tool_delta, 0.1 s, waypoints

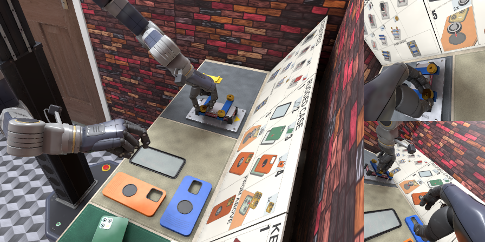R -132 493 468, 51 85 15, 81 -53 24, 37, tips 15 20 125, 24 73 125, 6 73 125, -10 40 66, -21 39 59. L 54 569 724, 0 100 0, -99 0 -15, 16, tips 16 -29 124, 24 -61 126, 5 -60 125, -10 -40 63, -21 -40 57. Base. Camera 635, -2 66 75, 100 3 0

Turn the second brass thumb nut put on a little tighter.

R500500500500500500499t499500500r500501500l500500500 L500499499500500556485t503465485i497519492m500515492r500500496l500499497 B500500500
